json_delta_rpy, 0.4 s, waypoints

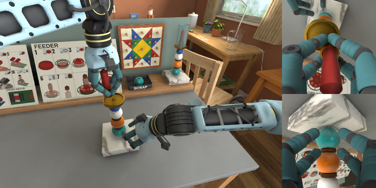R 439 -42 87, 46 53 -71, -75 66 0, 27, tips 19 -21 131, 19 21 131, -19 21 131, -19 -21 131. L 482 16 267, -1 1 -100, -26 96 1, 0, tips 20 5 131, 19 -8 131, -19 -10 131, -19 10 131. Base. Head -11 38. Camera 139 -19 503, 77 -16 -62, -20 -98 0

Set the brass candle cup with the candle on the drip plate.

{"right": {"position": {"x": 3.3, "y": 4.1, "z": -12.1}, "rotation": {"roll": 0.2, "pitch": -0.3, "yaw": -0.3}, "grip": 0.25, "thumb": {"thumb_x": 0.0, "thumb_y": -0.4, "thumb_z": 0.1}, "index": {"index_x": 0.0, "index_y": 0.8, "index_z": 0.2}, "middle": {"middle_x": 0.0, "middle_y": 0.7, "middle_z": 0.3}, "ring": {"ring_x": 0.0, "ring_y": -0.8, "ring_z": 0.2}}, "left": {"position": {"x": 0.1, "y": -14.4, "z": -1.9}, "rotation": {"roll": -0.3, "pitch": -0.3, "yaw": 0.0}, "thumb": {"thumb_x": -1.0, "thumb_y": 1.3, "thumb_z": 0.5}, "index": {"index_x": 0.0, "index_y": 1.2, "index_z": -1.2}, "middle": {"middle_x": 0.0, "middle_y": -0.3, "middle_z": 0.6}, "ring": {"ring_x": 0.0, "ring_y": -2.0, "ring_z": -1.0}}}
